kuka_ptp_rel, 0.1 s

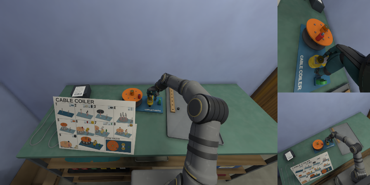R joints 21 40 29 80 4 41 -46, 593 55 99, -8 -7 -99, 75 66 -10, 28, tips 13 11 105, 12 67 105, 5 37 62. Torso joints 516. Base. Camera 23 157 674, 74 -1 -68, -2 -100 0

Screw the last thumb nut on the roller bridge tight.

PTP_REL {A1 0.98, A2 0.33, A3 1.09, A4 0.19, A5 0.63, A6 -0.16, A7 -1.67}
